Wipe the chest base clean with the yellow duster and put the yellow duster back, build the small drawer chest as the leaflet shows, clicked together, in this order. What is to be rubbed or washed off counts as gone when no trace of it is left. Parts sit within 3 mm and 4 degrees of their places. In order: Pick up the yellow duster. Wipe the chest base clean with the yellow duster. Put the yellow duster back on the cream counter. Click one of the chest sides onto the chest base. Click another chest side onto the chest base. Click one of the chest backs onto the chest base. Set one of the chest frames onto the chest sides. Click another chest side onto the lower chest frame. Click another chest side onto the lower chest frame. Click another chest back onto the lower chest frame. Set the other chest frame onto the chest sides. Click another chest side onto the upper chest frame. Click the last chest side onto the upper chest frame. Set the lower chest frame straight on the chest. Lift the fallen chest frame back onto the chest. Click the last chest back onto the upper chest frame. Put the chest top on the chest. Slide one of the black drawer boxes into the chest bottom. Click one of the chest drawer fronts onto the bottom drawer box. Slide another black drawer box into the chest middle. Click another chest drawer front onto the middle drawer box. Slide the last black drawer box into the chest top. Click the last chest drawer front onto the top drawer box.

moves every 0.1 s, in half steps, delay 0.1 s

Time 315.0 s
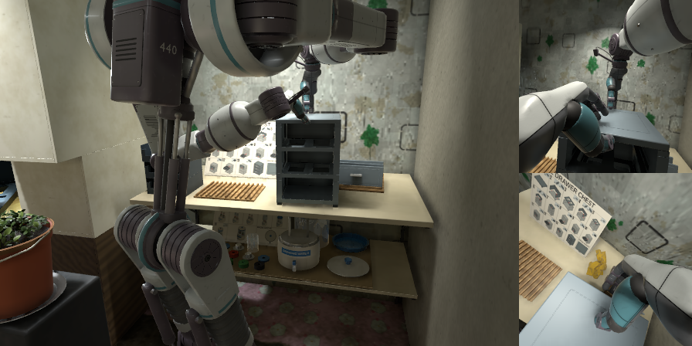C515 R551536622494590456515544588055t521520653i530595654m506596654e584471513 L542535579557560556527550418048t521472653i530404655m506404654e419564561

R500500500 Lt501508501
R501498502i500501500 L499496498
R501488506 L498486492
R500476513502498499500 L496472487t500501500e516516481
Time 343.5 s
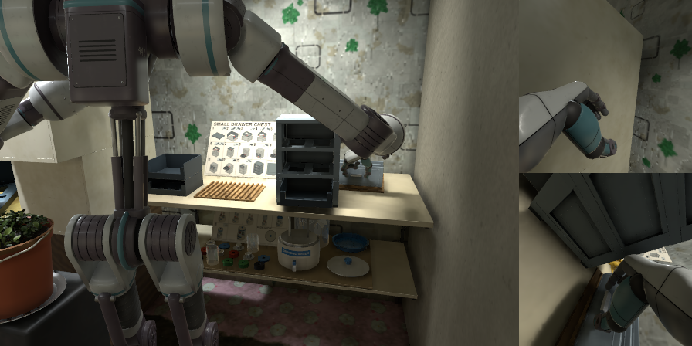C515 R605605623517586548405502531036t522519653i522597655m509554593e575537494 L362506628513560579571550450056t522480653i530404655m506404654e288537511

Rt500511500i501489500
Rt500511500i501494500
Rt500504499i500493499m500500499
Rt501517496i502480495m500500497
Rt503530491i505467490m500499496
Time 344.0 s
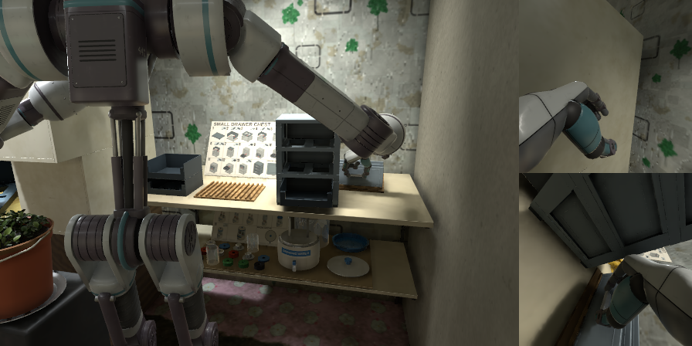C515 R605605623517586548405502531027t521525654i522591655m509554593e575537494 L362506628513560579571550450056t522480653i530404655m506404654e288537511

Rt503535490i506465489m500500496
Rt503537489i506464488m500500496
Rm500500496
Rm500500496
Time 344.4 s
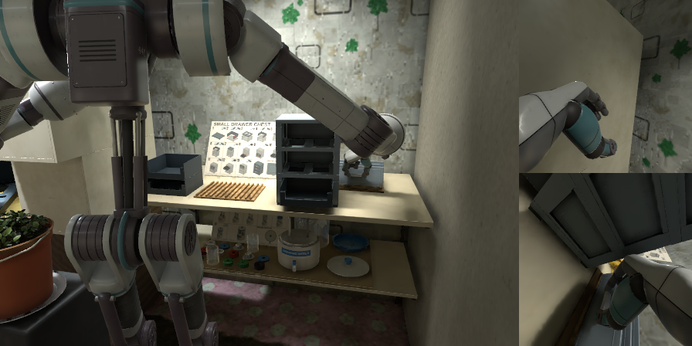C515 R605605623517586548405501531025t522526653i522589654m509554587e575537494 L362506628513560579571550450056t522480653i530404655m506404654e288537511

Rm500500496
R502492500
R502478502m500500496
R504460501500500498500
